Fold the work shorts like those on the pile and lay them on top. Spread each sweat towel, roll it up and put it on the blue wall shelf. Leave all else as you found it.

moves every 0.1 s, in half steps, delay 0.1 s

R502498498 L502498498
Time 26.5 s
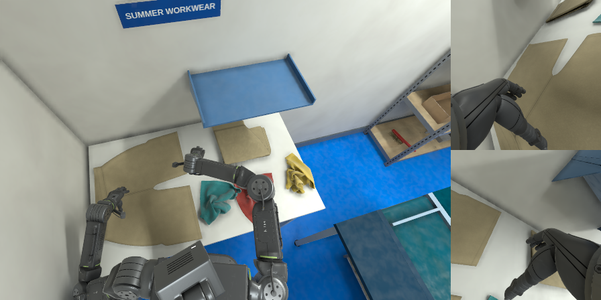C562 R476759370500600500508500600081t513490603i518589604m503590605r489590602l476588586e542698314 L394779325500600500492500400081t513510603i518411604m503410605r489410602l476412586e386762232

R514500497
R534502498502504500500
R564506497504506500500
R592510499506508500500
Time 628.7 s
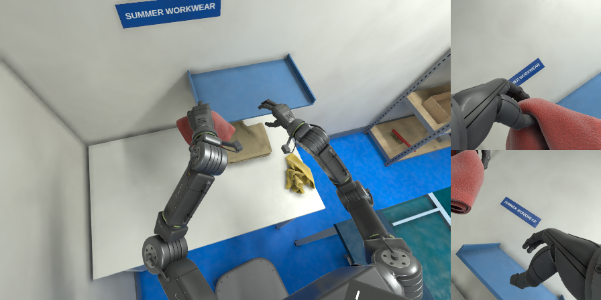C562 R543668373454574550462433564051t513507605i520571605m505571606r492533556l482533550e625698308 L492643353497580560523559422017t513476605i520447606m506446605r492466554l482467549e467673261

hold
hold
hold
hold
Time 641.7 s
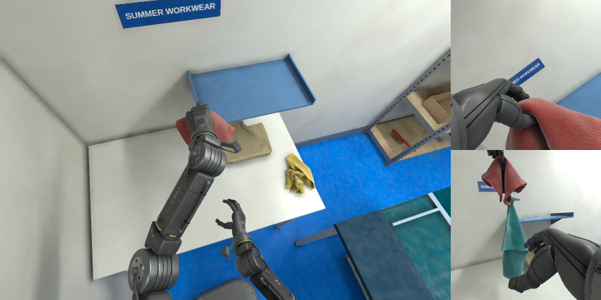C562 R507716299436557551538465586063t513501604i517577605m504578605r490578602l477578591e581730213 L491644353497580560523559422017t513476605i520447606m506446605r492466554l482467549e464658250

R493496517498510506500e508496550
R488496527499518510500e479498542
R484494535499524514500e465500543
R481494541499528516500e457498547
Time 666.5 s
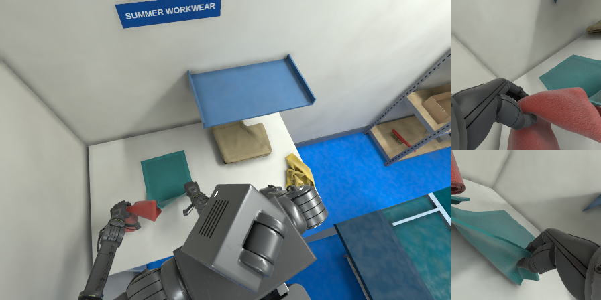C562 R467787341480596520457473586000t513534605i518542606m502540606r490538602l477540592e558726314 L407764311506597522536518409016t513476605i520447606m506447605r492466554l482467549e413701210

hold
hold
hold
hold
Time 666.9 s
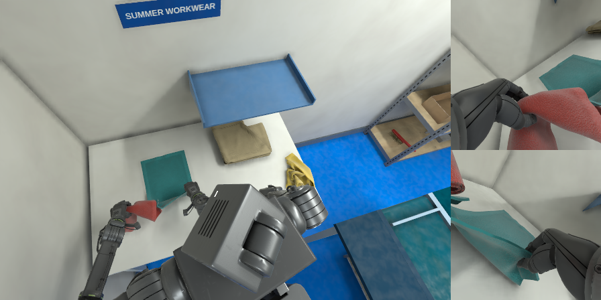C562 R467787341480596520457473586000t513534605i518542606m502540606r490538602l477540592e558726314 L407764311506597522536518409016t513476605i520447606m506447605r492466554l482467549e413701210

hold
hold
hold
hold
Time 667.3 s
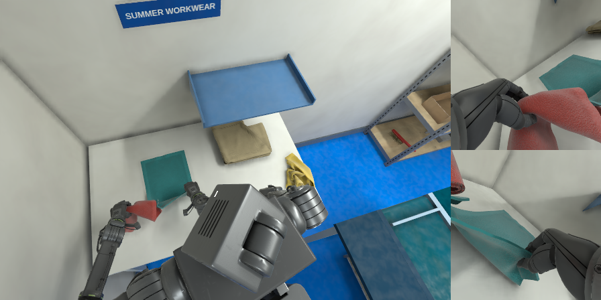C562 R467787341480596520457473586000t513534605i518542606m502540606r490538602l477540592e558726314 L407764311506597522536518409016t513476605i520447606m506447605r492466554l482467549e413701210

hold
hold
hold
hold
hold
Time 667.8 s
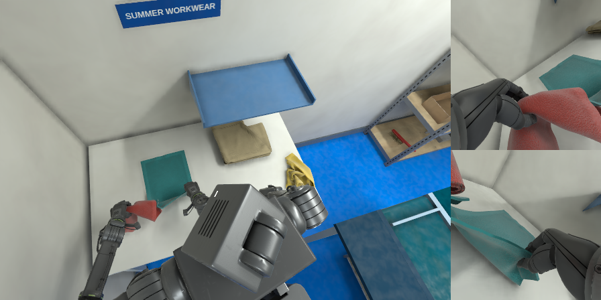C562 R467787341480596520457473586000t513534605i518542606m502540606r490538602l477540592e558726314 L407764311506597522536518409016t513476605i520447606m506447605r492466554l482467549e413701210

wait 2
R504502498 L506502494
R506504494 L509508489498502500500
R505508490 L513514481496502498500
R507510487502502500500 L514520477494502498500
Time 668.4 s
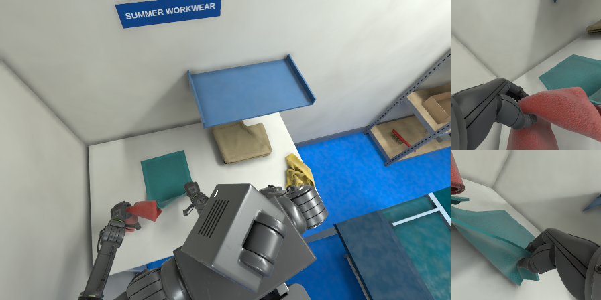C562 R467787340480596520457473586000t513534605i518542606m502540606r490538602l477540592e558726313 L407765310507597521536518408016t513476605i520447606m506447605r492466554l482467549e413700209

R507512485 L516524473494502498500
R507512485 L520528472494502498500
R507512485 L520528474494502498500
R509512485500502502500 L520530476494502498500
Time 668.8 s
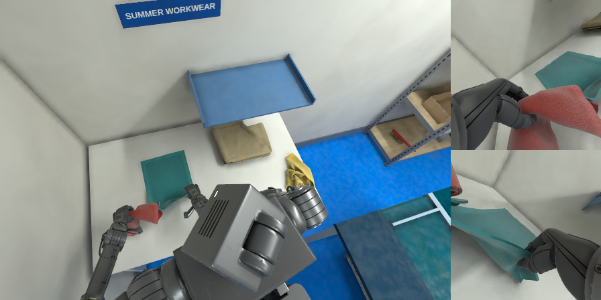C562 R468789338480596521458472586000t513534605i518542606m502540606r490538602l477540592e558727311 L410770306508598518535514407016t513476605i520447606m506447605r492466554l482467549e415701207

R509512485 L522530476494502496500
R509512485502504500500 L522532478494502496500
R509512483 L523530480494502498500
R509512483 L523532480494502498500
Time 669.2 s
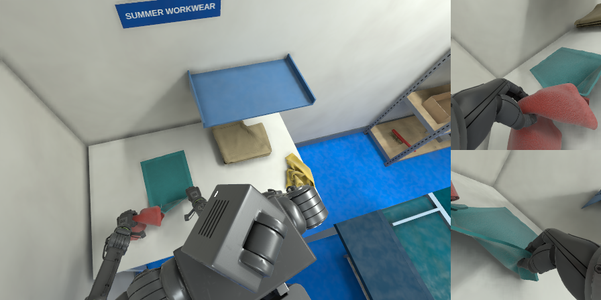C562 R469792336480595522459471587000t513534605i518542606m502540606r490538602l477540592e558727309 L413775302510598514534510407016t513476605i520447606m506447605r492466554l482467549e416702206

R509512485502502500500 L523532480494502498500
R509512485502502502500 L523532482494502498500
R509512483502502502500 L523532482494500498500
R509512483502502502500 L523532482494500498500
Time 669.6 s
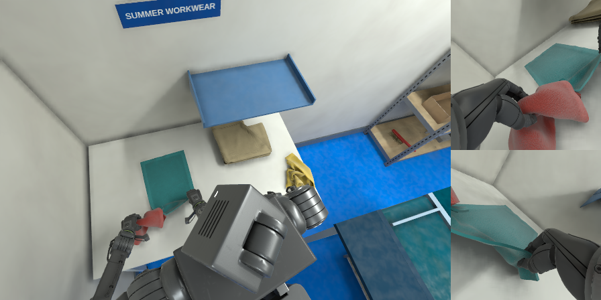C562 R470794333480595523460470587000t513534605i518542606m502540606r490538602l477540592e558728307 L416781299511599511533507406016t513476605i520447606m506447605r492466554l482467549e418704206

R509512483504502502500 L523532482494502498500
R509512483504502502500 L521532482494502498500
R509512483504500502500e498502494 L521534482494502498500
R509510485504500502500e498502496 L521534482494502498500
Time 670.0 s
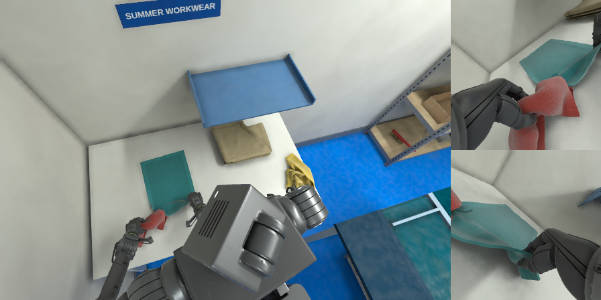C562 R471796331479594525462468587000t513534605i518542606m502540606r490538602l477540592e557729305 L420786296512599508533503406016t513476605i520447606m506447605r492466554l482467549e421706206

R509508487504502502500 L519528485
R507506489 L515520489496502498500
R506504494 L512512493
R504502496
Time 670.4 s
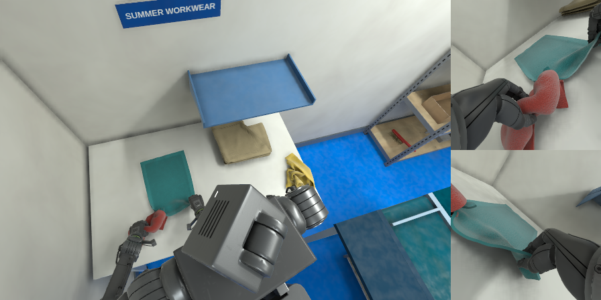C562 R472797329479594528463466586000t513534605i518542606m502540606r490538602l477540592e557729304 L422791294513599505532501405016t513476605i520447606m506447605r492466554l482467549e422708206

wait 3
L502498498
hold
R504500498502500502500 L498502496
R504502496 L494504496500502500500
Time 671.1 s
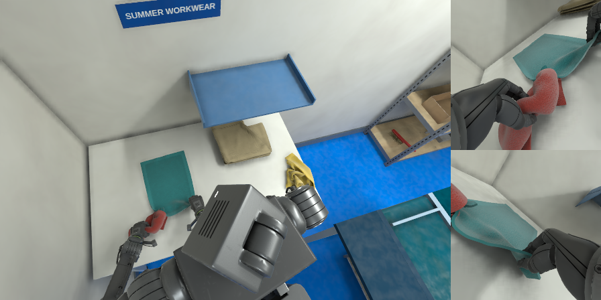C562 R472798329479594528463466586000t513534605i518542606m502540606r490538602l477540592e557729304 L423792293513599504532500405016t513476605i520447606m506447605r492466554l482467549e422708207

R505502492502502502500 L488508495
R505504490504502502500 L483512491500504500500
R505504488504504502500 L481514489500506500500
R507504487504504502500 L479514489
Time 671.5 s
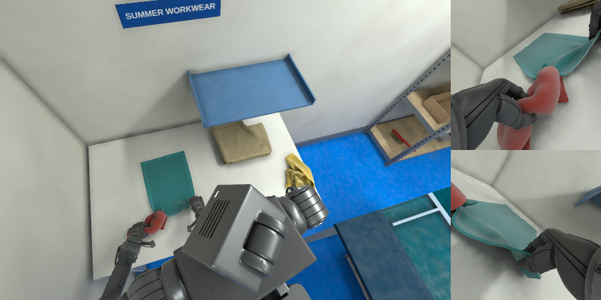C562 R472798328478593530464464586000t513534605i518542606m502540606r490538602l477540592e556729302 L420793292514599504530500405016t513476605i520447606m506447605r492466554l482467549e420706208

R507504487504504502500 L477514490500506502500
R507504487504502502500 L477514490500506500500
R507504487504502502500 L477514490500506500500
R507504487504502504500 L477512490500506500500
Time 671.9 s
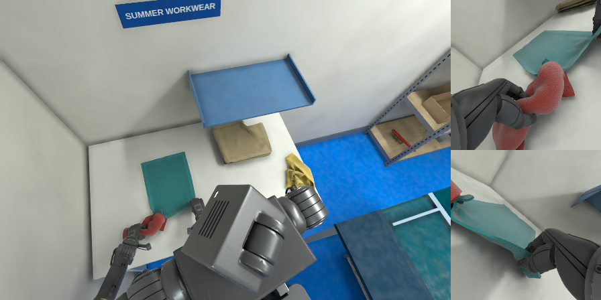C562 R473799326478592532466462586000t513534605i518542606m502540606r490538602l477540592e556729301 L416796291514599504527500404016t513475605i520447606m506447605r492466554l482467549e416704210

R505504488504500502500 L479510489500506500500
R505504490 L483506493
L490504495
hold
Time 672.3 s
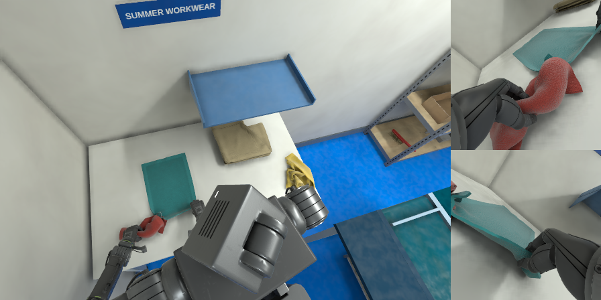C562 R474799324477591534466460585000t513534605i518542606m502540606r490538602l477540592e556730299 L413798290514599504524500403016t513475605i520447606m506447605r492466554l482467549e414703212

hold
hold
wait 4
R504502496496500500500t503528485i498484492m502493495r499503501l499503501 Lt499500500i500498501m500498501
R504502494490500497500t501510494i499498498m501504498r499508501l498510501 Lt499513501i500486502m500486502r500500501l501500501
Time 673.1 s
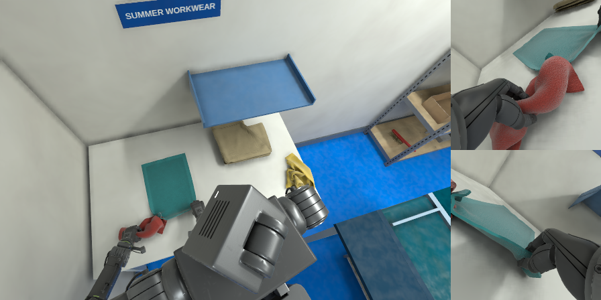C562 R474799324477591534466460585000t513534605i518542606m502540606r490538602l477540592e556730299 L412798289514599504524500403016t513475605i520447606m506447605r492466554l482467549e413702212

R505502492488500495500t500489499i500514500m501517499r499520501l499519501 Lt499525500i500474500m500474501
R505500492486500495500t500482500i500517500m501519500r500520500l500520500 L502500500t500526499i500474499m500474500r500500501
R505498492486500495500t500480501i499517499m502517500l502512499 Lm499478498
R504498494484500495500t499488501i500509500m501508500l501506499 Lm499484497
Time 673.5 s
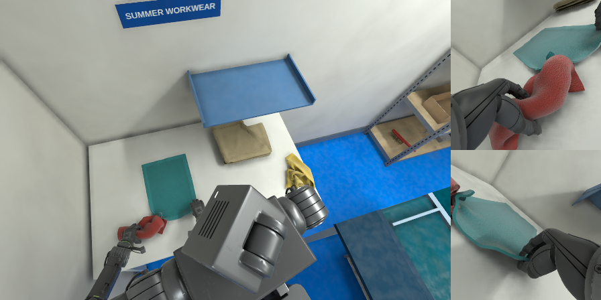C562 R474800322480594528465466587019t513525604i518557606m503557605r489558603l475560593e557730300 L412798289514599504524500403066t513500606i520421606m506422606r492466555l482467550e413702212

R504500494484500495500t499490501i500502500m501502500l501502499
R506500494486500495500
R506498496485500493500t499492501m500499500 L502498500
R504498496485500493500 L504496500m500500501
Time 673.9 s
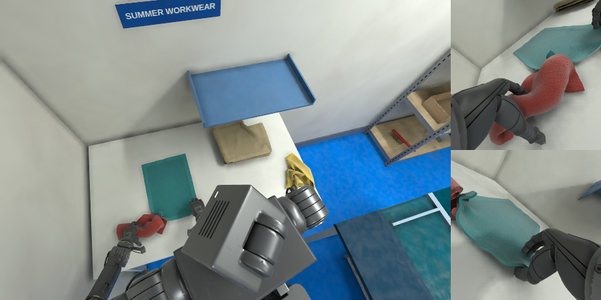C562 R475800321483597520464475590030t513519604i518561605m504561605r489561602l477563592e559730300 L412798289514599504524500403078t513504605i520417606m505411603r492466555l483467550e413702212

R504496500485500493500t499494500 Lm500501501
R502496500486500495500 L502496500m500503501
R504496494490500497500t500500499 Lm500504501
R507496487492500497500t500504500 L502496500m500504501
